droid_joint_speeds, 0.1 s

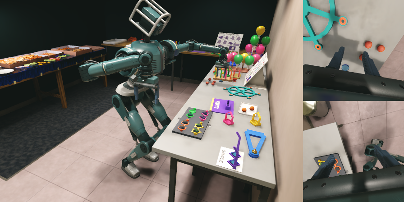R joints 112 82 -93 116 -79 105 110, 356 -387 920, 0 0 -100, -97 -24 0, 100. L joints 77 93 -79 88 91 -88 -76, 353 584 804, 0 -1 -100, -95 -33 0, 46. Torso joints 247. Base. Camera 976 -1097 1349, -58 70 -42, 77 64 1

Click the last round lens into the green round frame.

[0.00, 0.00, 0.00, 0.00, 0.00, 0.00, 0.00, 0.09, -0.17, -0.04, -0.07, -0.79, 0.08, 0.21, -0.73, 0.58, 0.000, 0.000, 0.000, 0.00]
